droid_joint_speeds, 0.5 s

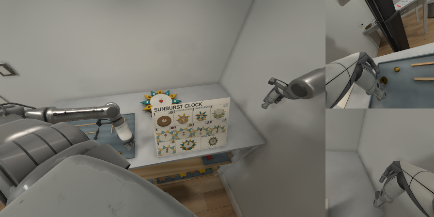R joints 84 49 -81 77 -112 55 -116, 761 -130 1111, 1 14 -99, 99 -10 0, 17, tips 16 28 122, 18 74 124, 7 47 80, -11 44 72. L joints -24 73 -11 129 95 -67 -84, 253 396 880, -1 0 -100, 27 96 0, 18, tips 16 -26 123, 17 -75 123, 6 -47 80, -11 -44 71. Torso joints 852. Base. Head 35 48. Camera 119 47 1548, 54 38 -75, 57 -82 0

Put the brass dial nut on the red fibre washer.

[0.00, 0.00, 0.00, 0.00, 0.00, 0.00, 0.00, 0.84, 0.000, 0.000, 0.000, 0.000, 0.000, 0.000, 0.000, 0.000, 0.000, 0.000, 0.000, 0.000, 0.04, -0.07, -0.09, -0.07, -0.09, 0.02, -0.05, 0.82, 0.000, 0.000, 0.000, 0.000, 0.000, 0.000, 0.000, 0.000, 0.000, 0.000, 0.000, 0.000, 0.000, 0.000, 0.000, 0.000, 0.00, 0.00]
